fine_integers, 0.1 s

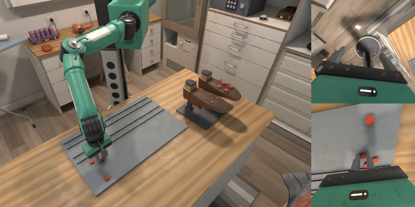R 74 -905 25, 0 0 -100, -63 -78 0, 19. L 416 184 371, 0 0 -100, 0 -100 0, 110. Base. Camera 376 -1391 797, -9 75 -65, 99 12 0
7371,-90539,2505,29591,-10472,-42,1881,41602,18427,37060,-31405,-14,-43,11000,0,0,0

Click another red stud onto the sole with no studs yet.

7389,-90507,2934,29590,-10467,-46,983,41601,18413,37074,-31410,-14,-27,11000,1,1,1
